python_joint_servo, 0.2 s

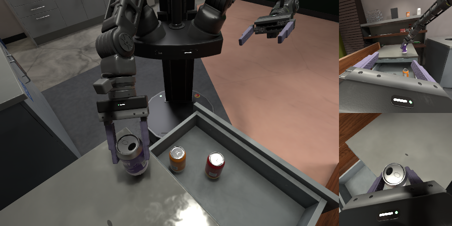R joints -42 60 -55 79 56 25 142, 764 -93 337, 64 10 -76, 15 -99 0, 65. L joints -28 -24 -86 144 63 60 8, 389 286 438, 81 -58 -7, -57 -75 -33, 110. Torso joints 535. Camera 967 33 729, -66 -7 -75, -5 100 -5
right.servo_j([-0.740, 1.049, -0.956, 1.374, 0.973, 0.443, 2.473])
right.gripper.move(0.065)
left.servo_j([-0.489, -0.411, -1.503, 2.520, 1.107, 1.055, 0.139])
left.gripper.move(0.110)
torso.move(0.535)

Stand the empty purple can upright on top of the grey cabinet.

right.servo_j([-0.698, 1.079, -0.950, 1.320, 0.978, 0.446, 2.483])
right.gripper.move(0.061)
left.servo_j([-0.489, -0.411, -1.505, 2.520, 1.106, 1.056, 0.139])
